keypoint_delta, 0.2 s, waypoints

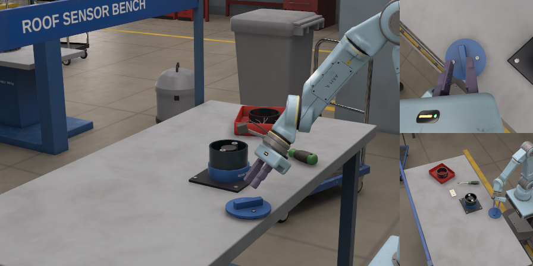R 112 603 1472, -61 76 -23, -35 0 93, 25. Camera 681, 0 31 95, 100 1 0

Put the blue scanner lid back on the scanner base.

R495526496499500501499500501
